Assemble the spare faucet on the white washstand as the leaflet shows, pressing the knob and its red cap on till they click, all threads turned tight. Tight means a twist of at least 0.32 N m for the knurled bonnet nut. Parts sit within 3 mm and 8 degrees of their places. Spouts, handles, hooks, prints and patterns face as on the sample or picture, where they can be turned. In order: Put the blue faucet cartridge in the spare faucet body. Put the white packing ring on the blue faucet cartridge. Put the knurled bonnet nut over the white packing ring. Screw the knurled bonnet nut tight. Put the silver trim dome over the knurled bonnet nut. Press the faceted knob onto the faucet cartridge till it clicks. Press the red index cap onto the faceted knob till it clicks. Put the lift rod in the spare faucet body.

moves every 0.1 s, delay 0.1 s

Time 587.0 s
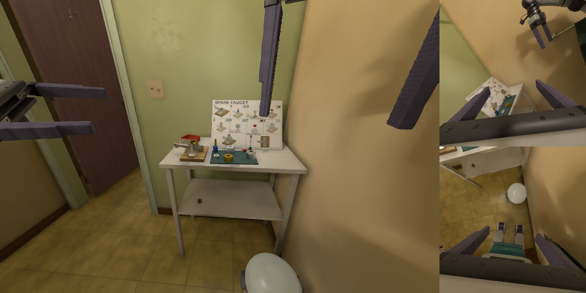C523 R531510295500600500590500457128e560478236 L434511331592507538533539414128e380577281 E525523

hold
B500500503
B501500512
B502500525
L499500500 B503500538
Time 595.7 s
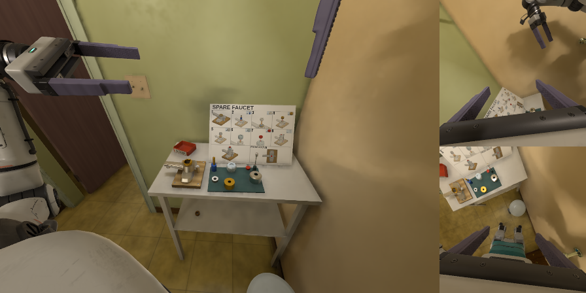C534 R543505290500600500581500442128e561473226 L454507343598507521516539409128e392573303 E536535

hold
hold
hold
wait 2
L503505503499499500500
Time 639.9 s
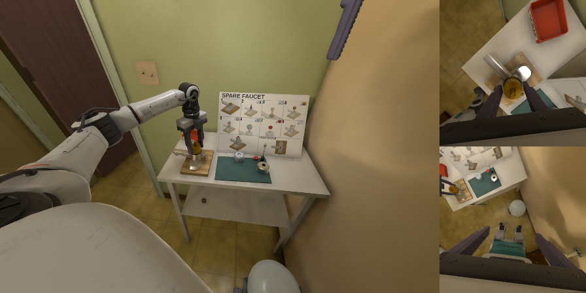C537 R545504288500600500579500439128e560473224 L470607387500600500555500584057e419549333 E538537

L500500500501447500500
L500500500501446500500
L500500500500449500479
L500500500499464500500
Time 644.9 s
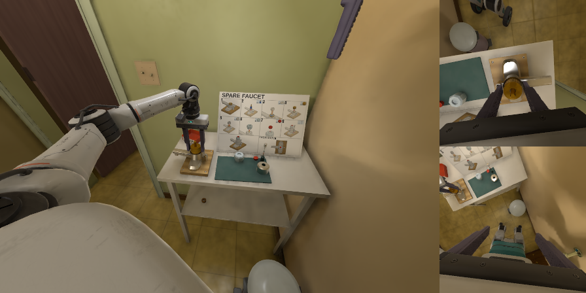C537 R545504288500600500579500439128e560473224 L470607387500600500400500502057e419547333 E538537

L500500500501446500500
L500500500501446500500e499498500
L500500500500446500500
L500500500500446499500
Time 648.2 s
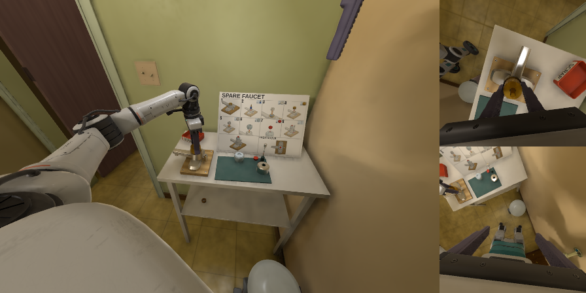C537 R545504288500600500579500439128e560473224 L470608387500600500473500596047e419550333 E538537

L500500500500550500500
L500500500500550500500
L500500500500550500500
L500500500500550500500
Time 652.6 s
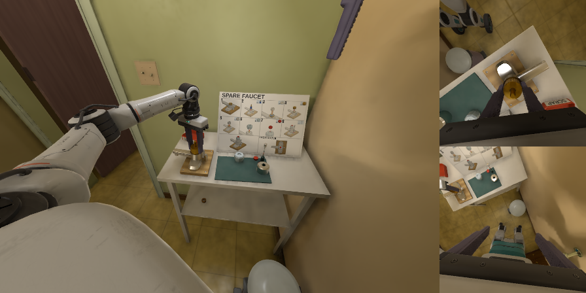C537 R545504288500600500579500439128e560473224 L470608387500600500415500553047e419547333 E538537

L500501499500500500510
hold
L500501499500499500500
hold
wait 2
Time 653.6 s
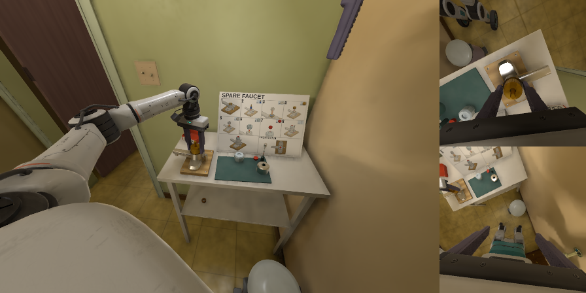C537 R545504288500600500579500439128e560473224 L470608387500600500405500532057e419547333 E538537

L500500500500446500500
L500500500500446500500
L500500500500447500500
L500500500501447500500e499498500
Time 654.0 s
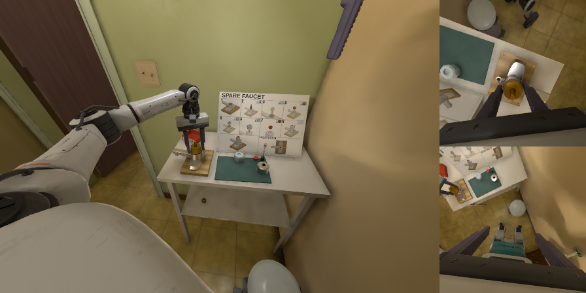C537 R545504288500600500579500439128e560473224 L470608387500600500411500454057e419548333 E538537

L500500500501447500500
L500500500500446499500
L500501500500449499479
L500500500500464500500
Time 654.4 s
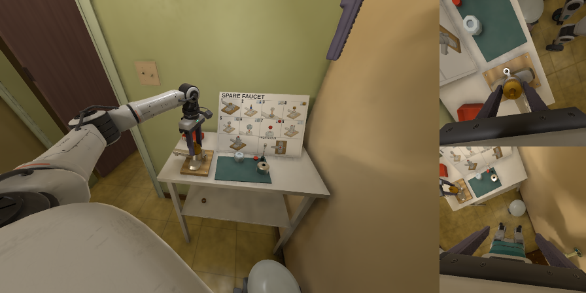C537 R545504288500600500579500439128e560473224 L470608387500600500471500404057e418548333 E538537

L500500500500481500500
L500500500500492500500
hold
hold
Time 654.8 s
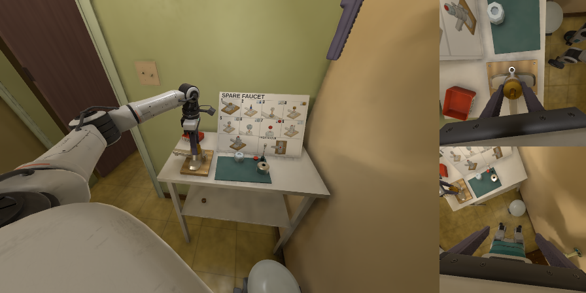C537 R545504288500600500579500439128e560473224 L470608387500600500497500400047e419548333 E538537

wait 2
L500500500500511500500
L500500500500521500500
L500500500500525500500
L500500500500526500500
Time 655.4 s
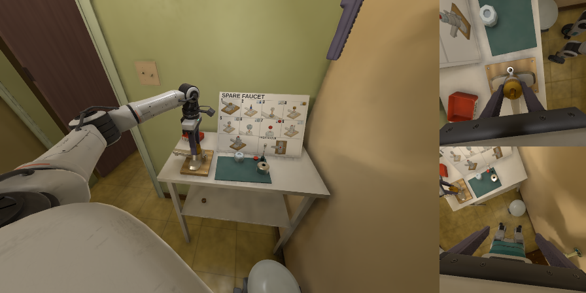C537 R545504288500600500579500439128e560473224 L470608387500600500482500402047e419548333 E538537

L500500500500526500500
L500500500500525500500
L500500500500525500500
L500500500500526500500
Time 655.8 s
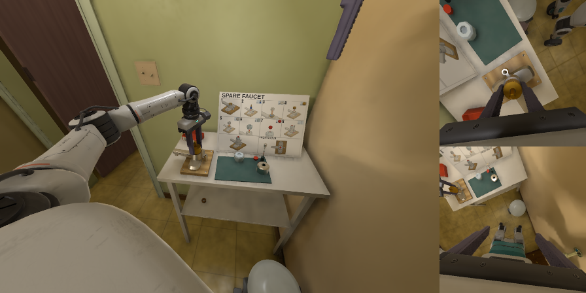C537 R545504288500600500579500439128e560473224 L470608387500600500447500415047e418548333 E538537

L500500500500527500500
L500500500500526501500
L500500500500493500500
hold
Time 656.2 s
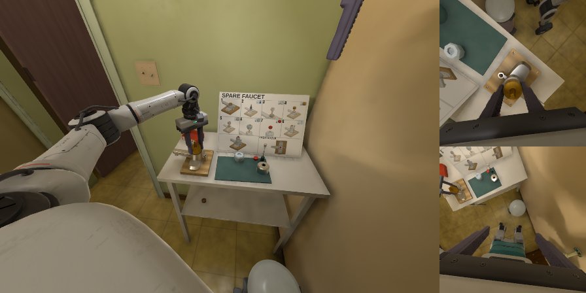C537 R545504288500600500579500439128e560473224 L470608387500600500421500439047e418548333 E538537

hold
hold
hold
L500500500500504500500
L500500500500510500500
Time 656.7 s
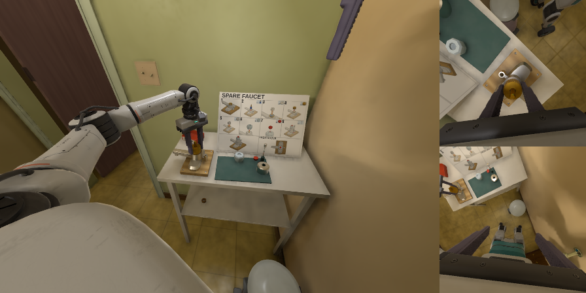C537 R545504288500600500579500439128e560473224 L470608387500600500428500430047e418548333 E538537

L500500500500513500500
L500500500500511500500
L500500500500508500500
hold
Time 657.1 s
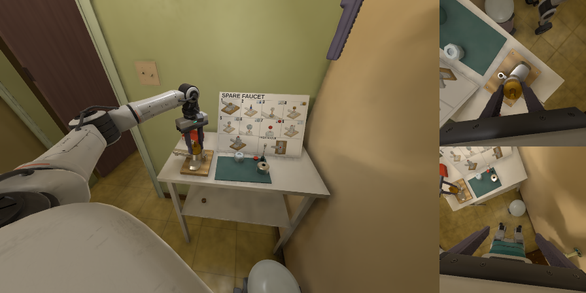C537 R545504288500600500579500439128e560473224 L470608387500600500422500437047e418548333 E538537

hold
L500500500500505500515
hold
hold
hold
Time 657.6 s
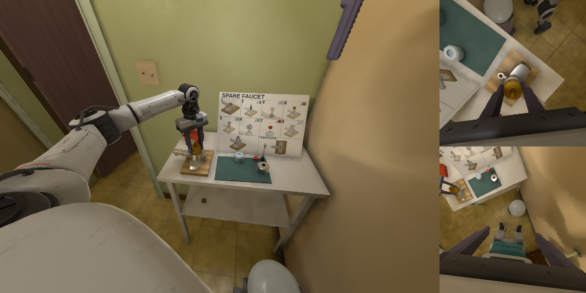C537 R545504288500600500579500439128e560473224 L470608387500600500421500438052e419548333 E538537

hold
hold
hold
hold
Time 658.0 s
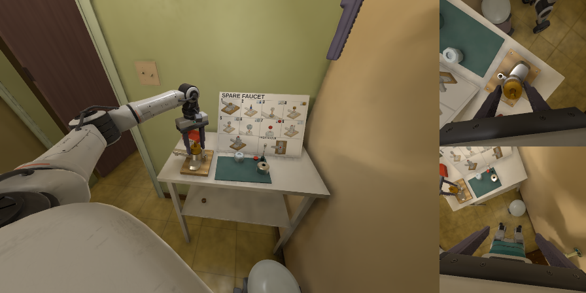C537 R545504288500600500579500439128e560473224 L470608387500600500419500441062e419548333 E538537

L500493500
L501486500
L503479499500496499500
L506477498499492498507
L513482497498487496500
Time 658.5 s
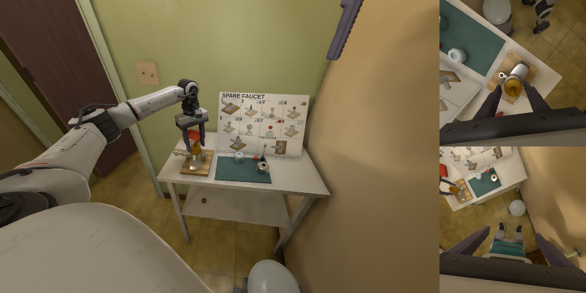C537 R545504288500600500579500439128e560473224 L471603387501600500420501439062e419546333 E538537

L521490495498484495500
L524497494498483495500
L525501494498483495500
L526503494497482495500
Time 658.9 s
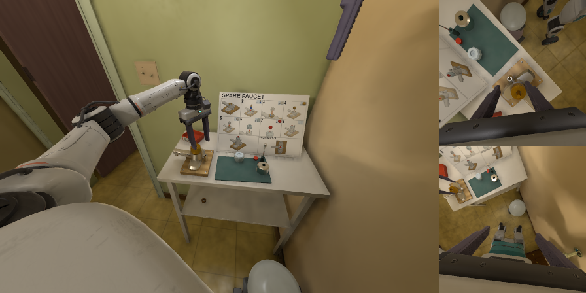C537 R545504288500600500579500439128e560473224 L478598385508600498436504423069e421546334 E538537

L526503494497482495500
L526503495498483495500
L526503494498483495500
L525503494498483495500
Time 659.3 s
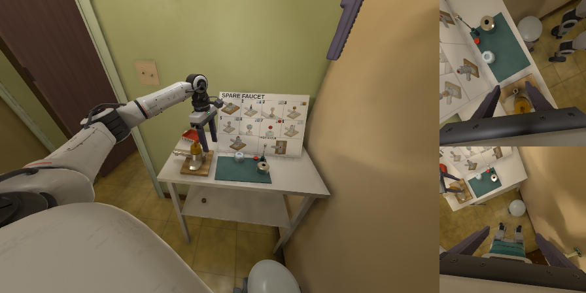C537 R545504288500600500579500439128e560473224 L490599383516599498459504409069e425547335 E538537

L525502495498483495500
L526502495498482494500
L525503495498482494500
L525503495498483495500
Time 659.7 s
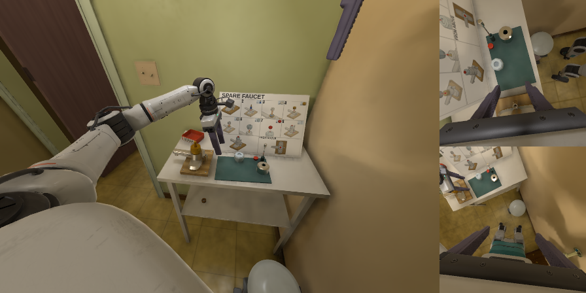C537 R545504288500600500579500439128e560473224 L501600380524597500484503401069e427549335 E538537

L525502495498483495500
L527502495499483494500
L527503496501483494500
L527502496502483495500
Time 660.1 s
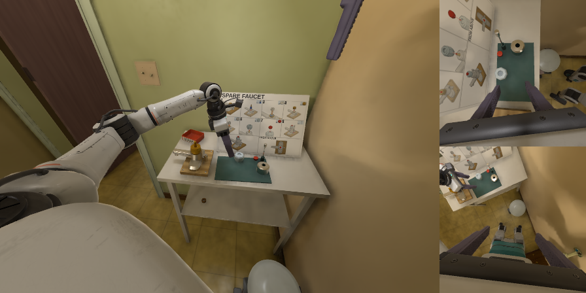C537 R545504288500600500579500439128e560473224 L512601378531595504511501401069e429552336 E538537

L527502496502483495500
L527503496503482495500
L526503496503482496500
L526503496503482495500
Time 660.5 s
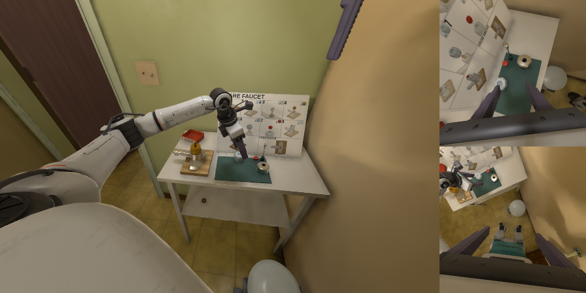C537 R545504288500600500579500439128e560473224 L524602377535592516536503407069e433554336 E538537

L527502497503482495500e516503502
L526503496502483495500
L526502496502483495500
L526503496503483495500
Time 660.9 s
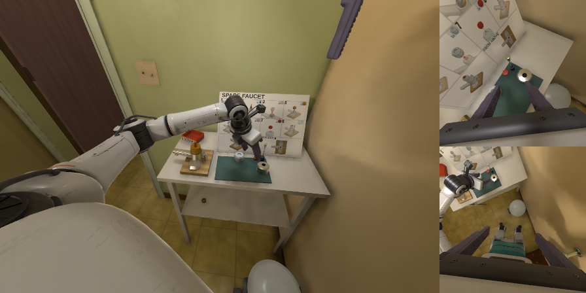C537 R545504288500600500579500439128e560473224 L535603375535589529560503420069e440556337 E538537

L526503496503483495500
L523508496502486496500
L519512496501490497500
L512512498501494498500
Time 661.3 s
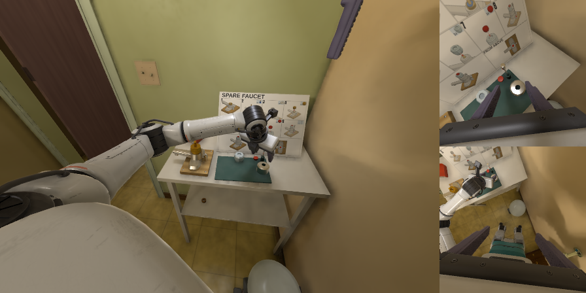C537 R545504288500600500579500439128e560473224 L546605373532585541577501437069e451559336 E538537

L505511499
L500510500
L499508500
hold
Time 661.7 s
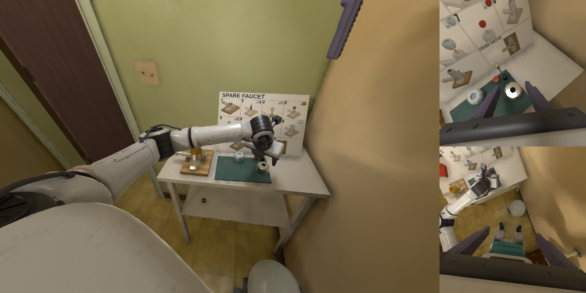C537 R545504288500600500579500439128e560473224 L550610372532585543581500441069e454562335 E538537

hold
hold
L500507501
L500515501
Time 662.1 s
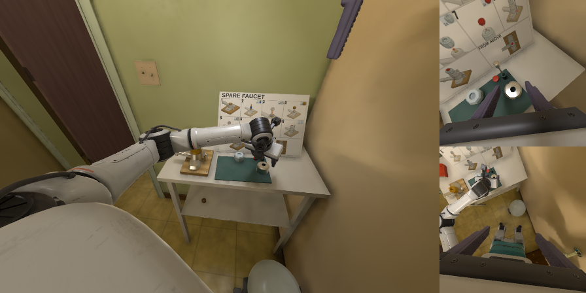C537 R545504288500600500579500439128e560473224 L550611373532584543581500441069e454562335 E538537

L500522501
L500524501
L500519501
L499512500
